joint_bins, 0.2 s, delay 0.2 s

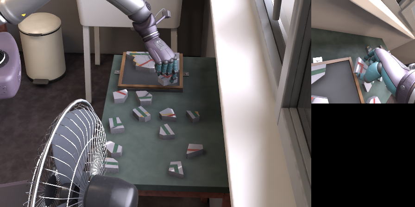R joints 10 58 34 87 -83 63 125, 624 18 72, 1 -2 -100, 49 -87 2, 25, tips 14 20 124, 15 75 125, 7 45 63, -10 42 56, -22 42 51. Torso joints 694. Base. Camera 235 -1382 1052, 20 77 -60, 97 -24 1

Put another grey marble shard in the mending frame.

137 124 130 137 102 90 98 27 128 128 128 128 128 128 128 128 128 128 128 128 128 128 128 128 128 128 128
